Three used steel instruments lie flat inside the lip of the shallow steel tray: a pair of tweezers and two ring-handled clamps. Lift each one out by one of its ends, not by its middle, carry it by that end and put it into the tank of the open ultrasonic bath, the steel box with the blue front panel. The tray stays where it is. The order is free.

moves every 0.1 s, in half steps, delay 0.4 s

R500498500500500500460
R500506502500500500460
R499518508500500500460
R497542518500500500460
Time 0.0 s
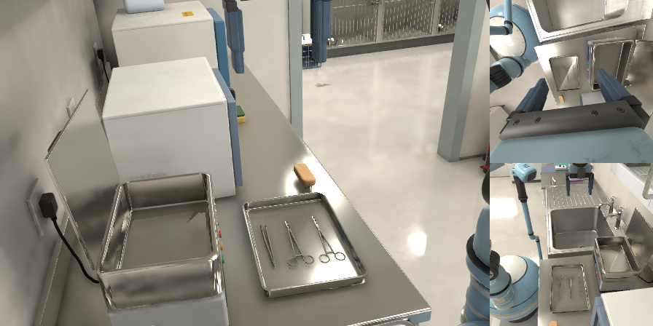C529 R502541385500600500402500480094e603504423

R496568530500502500460
R495586538500502500460
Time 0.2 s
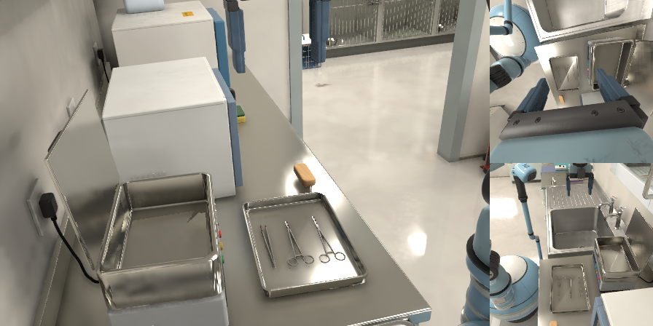C529 R502542385500600500402500480087e603504423

R495594542500502500462
R493598542500502500500
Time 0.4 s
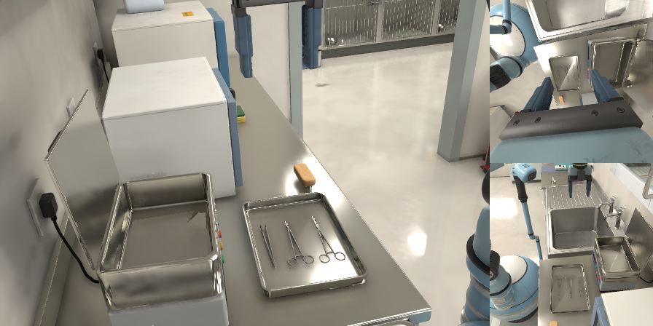C529 R501543386500600500402500480074e604504424

R495600544500504500500
R495600542
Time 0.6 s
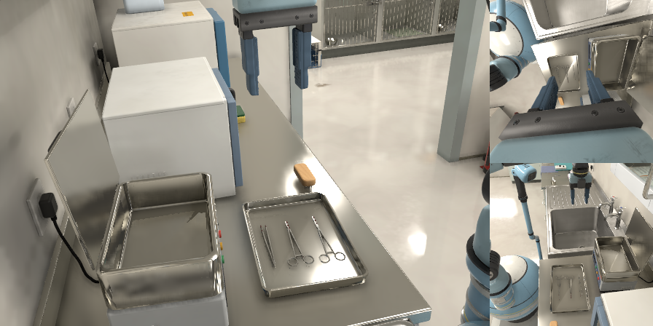C529 R501553390500600500402500481051e605504424

R495598542500504500500
R493598542
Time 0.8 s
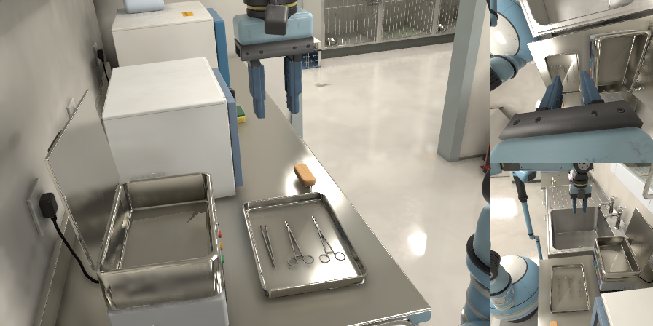C529 R500563394500600500402500482033e606503425

R493598544500504502500
R495600544
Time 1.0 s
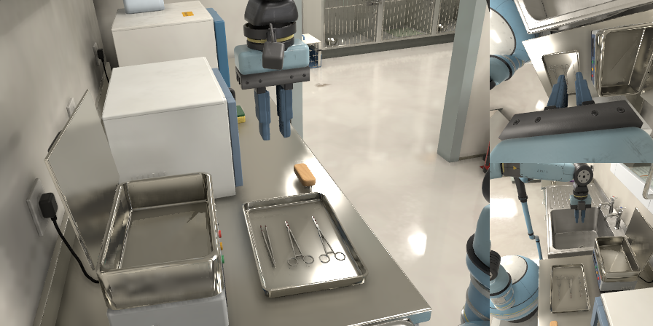C529 R500572397500600500402500482020e606503426

R495598542500502500500
R493598542500504500500
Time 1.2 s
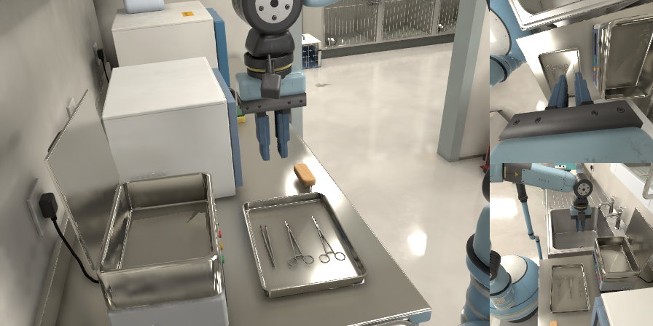C529 R499585403501600500401500484018e605504427

R493598542e458510493
R495600542502502500500
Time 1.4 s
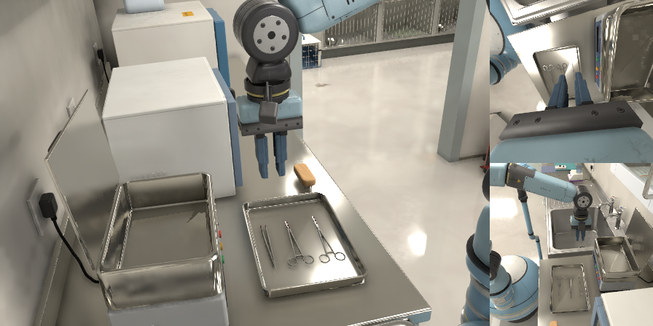C529 R498596408500600500401500485018e603504427

R495600538502502500500
R495598536
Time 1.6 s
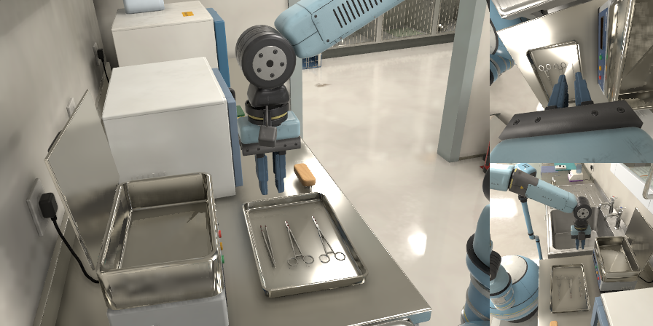C529 R497607412500600499401500486018e600505427

R496596528
R497586520
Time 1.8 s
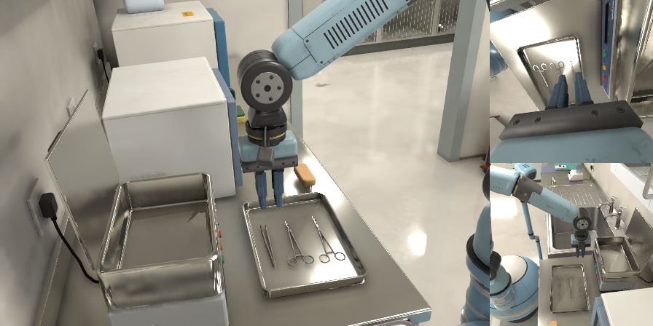C529 R497618417500600499401500487018e595506427

R499570512
R500550506
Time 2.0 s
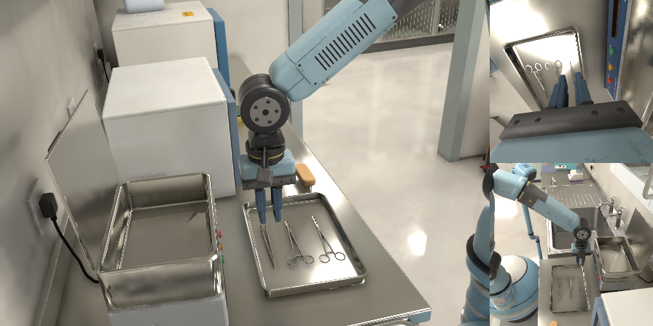C529 R496629421500600500401500488018e590507426

R500530502500502500500
R500514500
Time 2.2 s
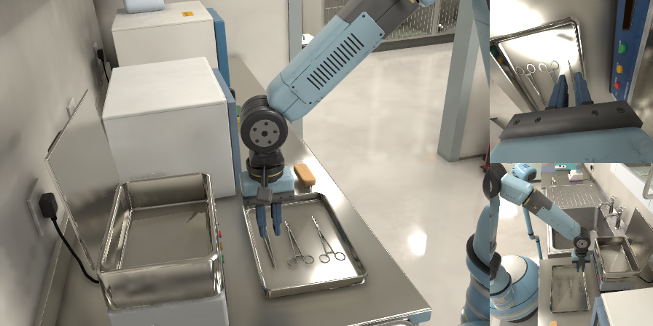C529 R496639424500600500401500488018e583509426

hold
hold
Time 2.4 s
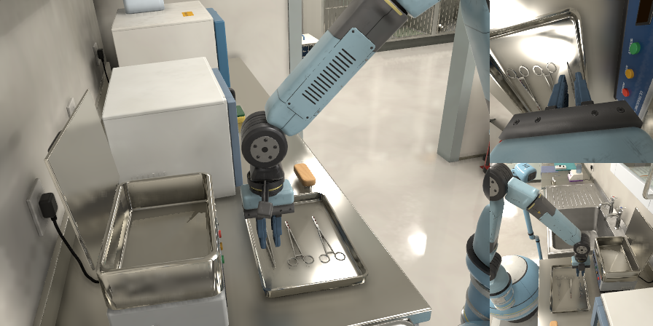C529 R496645425500600500401500488018e578511426

hold
hold
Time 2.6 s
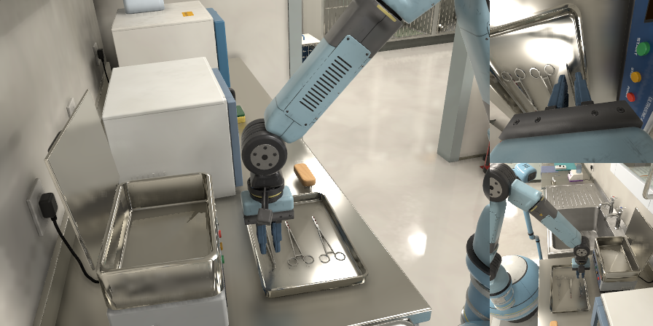C529 R496648425500600500401500489018e576512426

hold
R500496500
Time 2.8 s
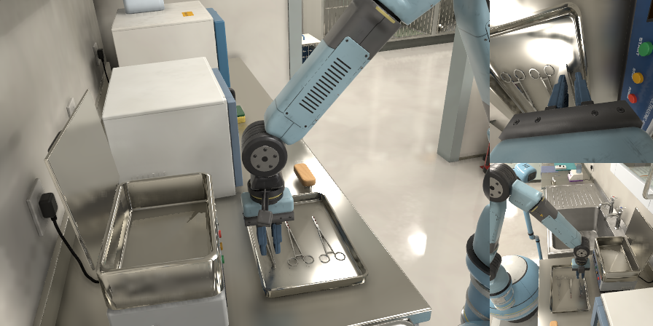C529 R496649425500600500401500489018e575513426

hold
hold
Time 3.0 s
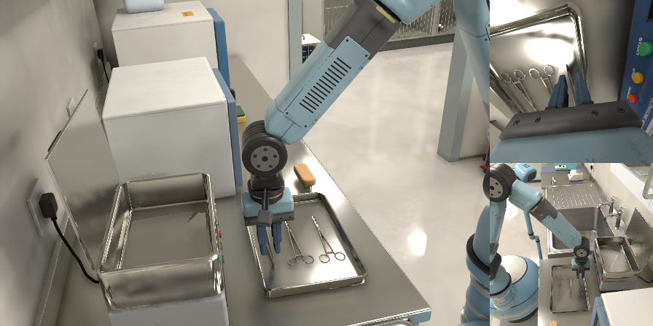C529 R496649425500600500401500489018e575513426

R500500498
R502508494
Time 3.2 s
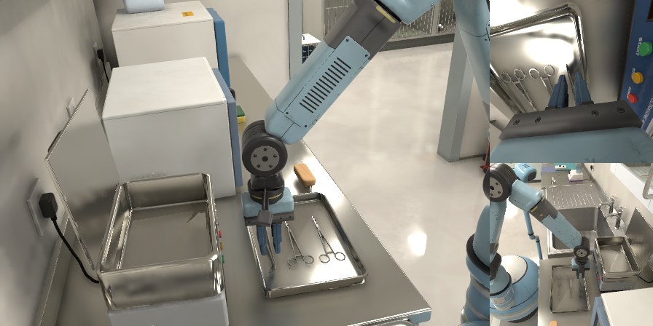C529 R496649425500600500401500489018e575513426

R503516490
R503524490
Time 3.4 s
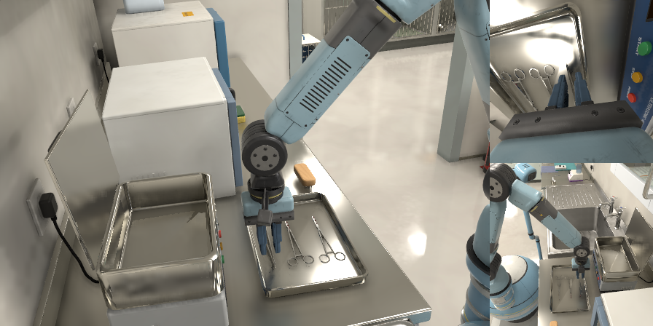C529 R496649425500600500401500489018e575513426

R502526494
R502522498
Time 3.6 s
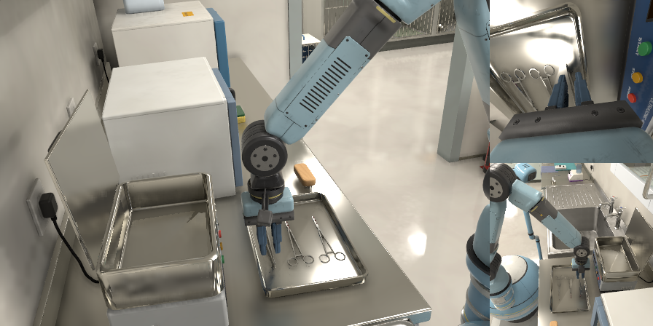C529 R496649425500600500401500489018e575513426

R500512500
R500504500
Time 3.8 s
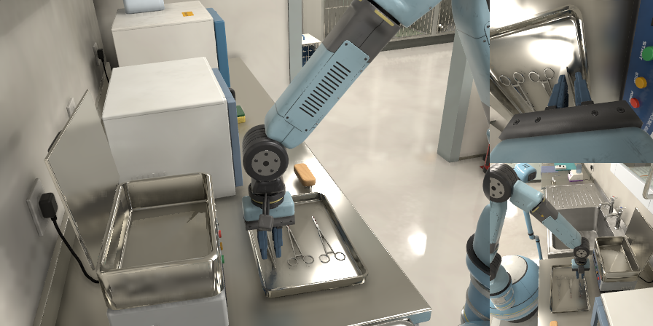C529 R496652424500600500401500489018e574513426

hold
hold
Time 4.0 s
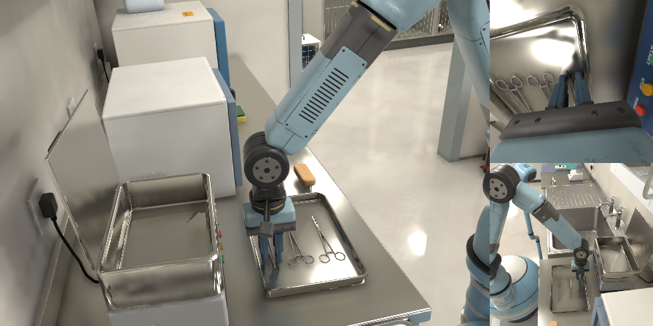C529 R496655423500600500401500489018e572514425

R500496500500502500500
R500494500
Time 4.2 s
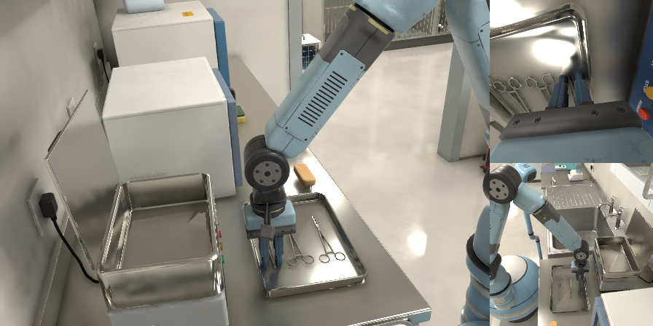C529 R496656423500600500401500489017e571515425

hold
hold
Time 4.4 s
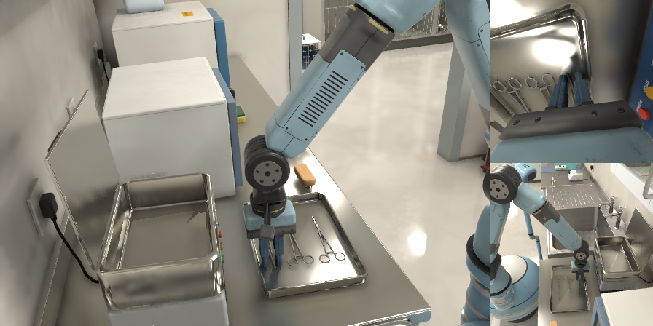C529 R496656423500600500401500489017e571515425

hold
R500496498500500500483
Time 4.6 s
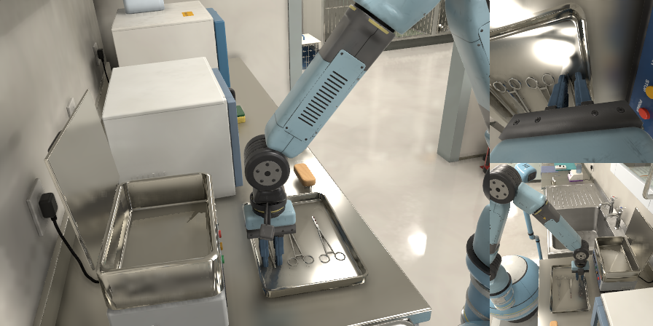C529 R496656424500600500401500490018e571515425

hold
R500498500
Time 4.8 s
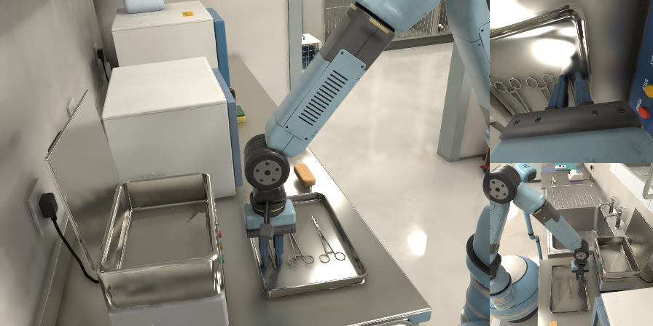C529 R496655424500600500401500490018e571514425

hold
hold
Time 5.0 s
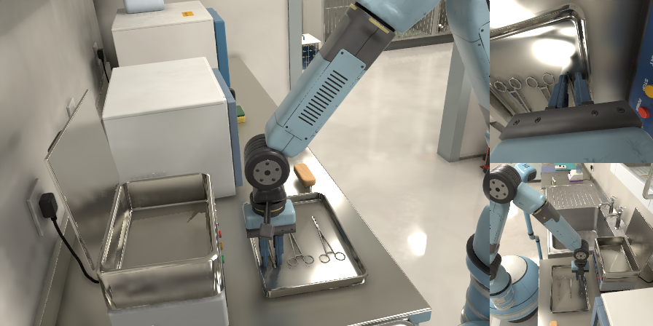C529 R496655424500600500401500490018e571514425

hold
R500492500
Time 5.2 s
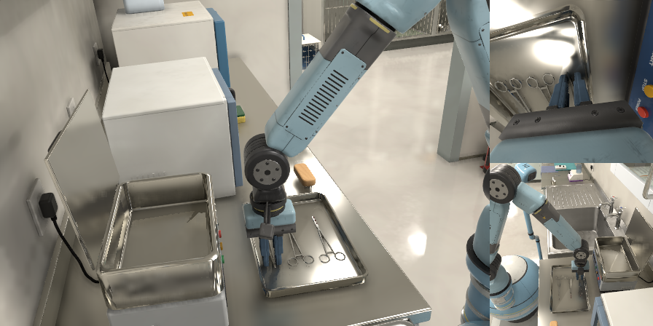C529 R496655423500600500401500490011e571514425

R500478500
R500458498
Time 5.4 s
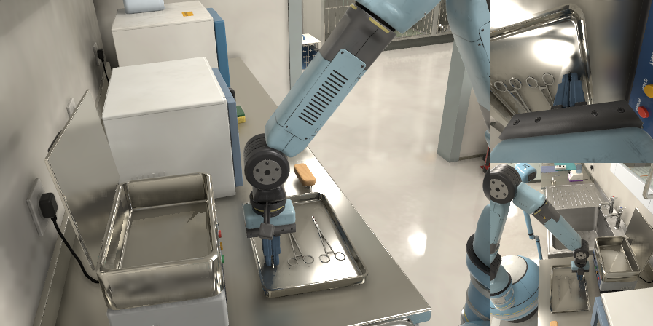C529 R496655423500600500401500490005e571514425

R500438498
R500434500
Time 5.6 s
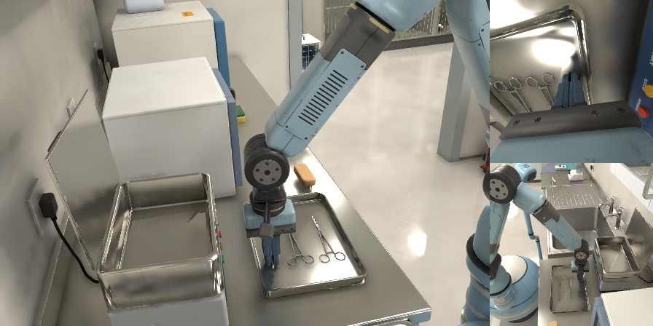C529 R496655424500600500401500490005e571514425

R500448500
R500468500
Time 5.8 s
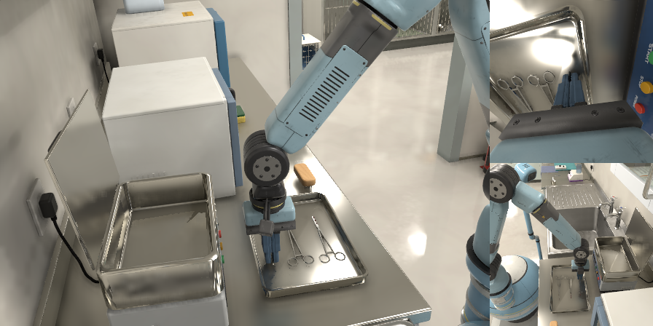C529 R496652424500600500401500490005e573514426

hold
hold
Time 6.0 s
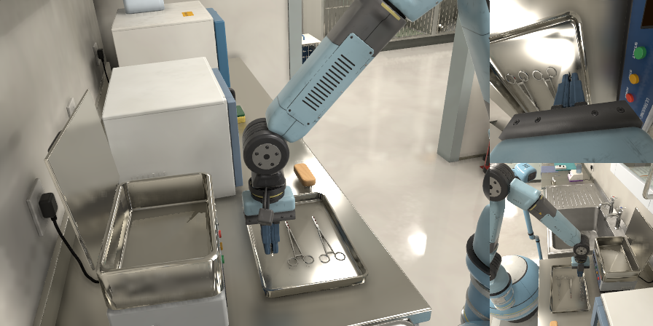C529 R496646423500600500401500490005e577512426

hold
hold
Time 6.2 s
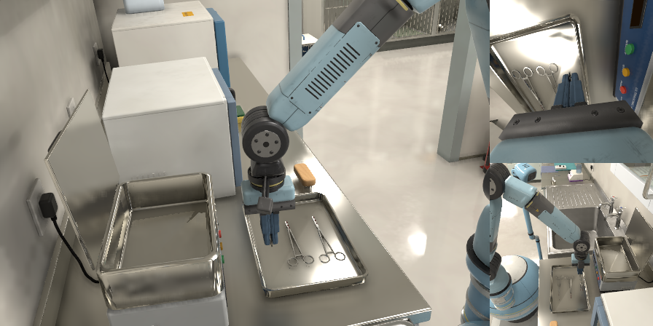C529 R496641423500600500401500490005e580510426

R498486498
R494468496
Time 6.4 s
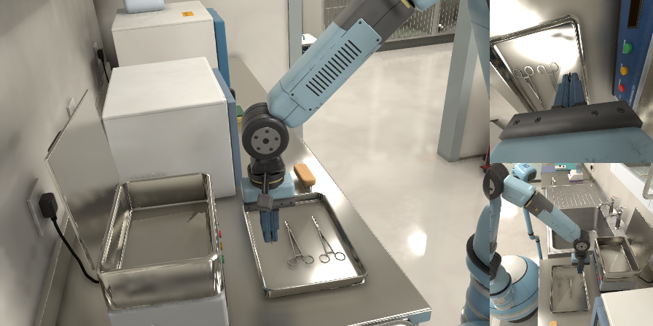C529 R496640424500600500401500490005e581510427

R490442493
R485422491500498500500
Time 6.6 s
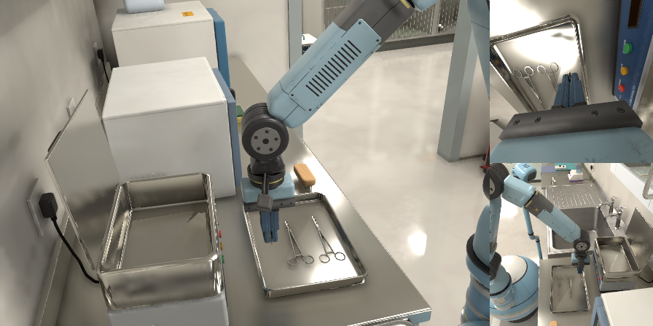C529 R496640424500600500401500490005e581510427

R477408488
R467404484
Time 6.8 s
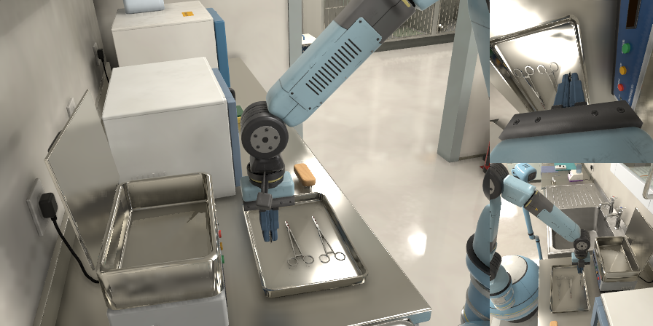C529 R496639423500600500401500490005e582510427

R457406479
R450412474
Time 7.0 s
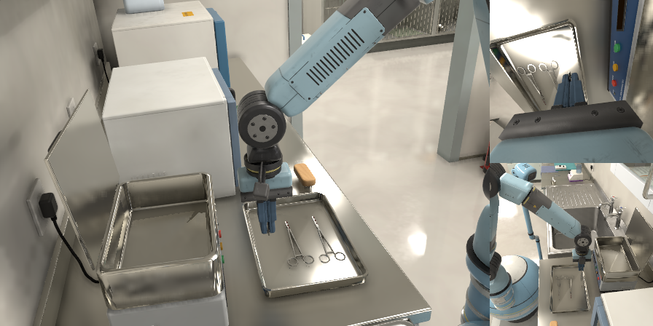C529 R495632423500600500401500490005e584509427

R436424467500498500500
R425440461e451518481
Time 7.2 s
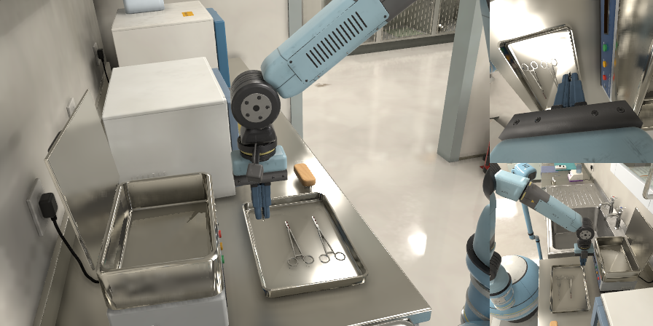C529 R492622421500600500401500489005e588508427

R415462458e436526475
R411482456
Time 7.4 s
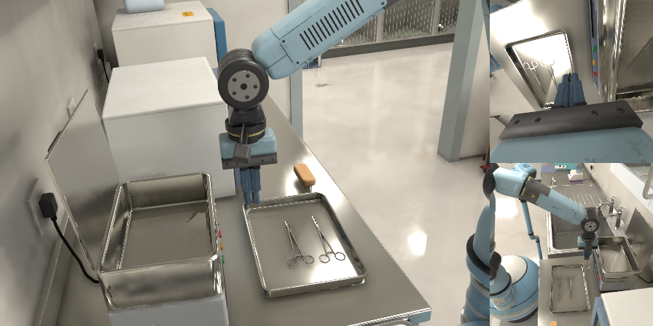C529 R489615420500600500401500489005e588508427

R411510456
R417534458
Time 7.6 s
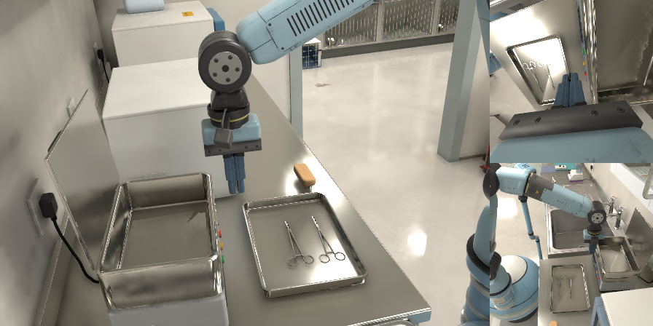C529 R482606417500600500401500489005e586509426

R434560465
R452576475
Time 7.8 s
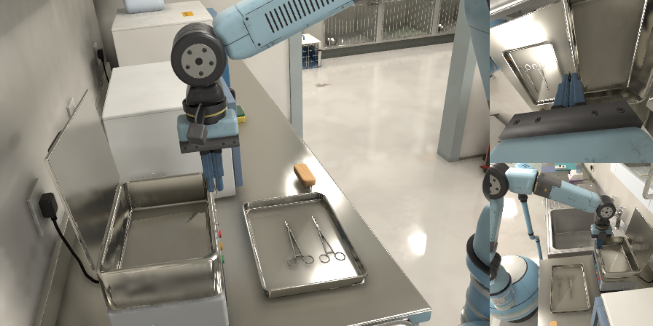C529 R473602412500600500401500488005e579511424

R471576484
R481568491
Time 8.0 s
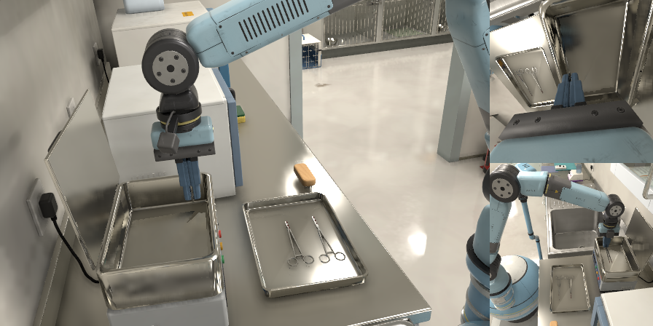C529 R462603406501600500401501488005e570515421

R490556493
R494546496
